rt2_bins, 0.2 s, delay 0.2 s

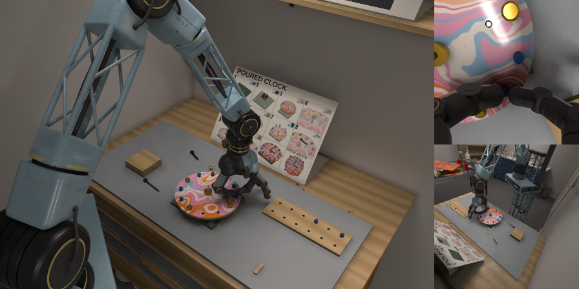R 586 285 919, 0 0 -100, 100 -3 0, 4, tips 0 -16 158, 30 96 176, 0 12 159, -30 94 176. Camera 164 -515 1778, 32 74 -59, 92 -39 2

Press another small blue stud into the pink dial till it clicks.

0 128 128 129 128 128 128 255 128 123 131 128 128 128 128 135 133 128 128 128
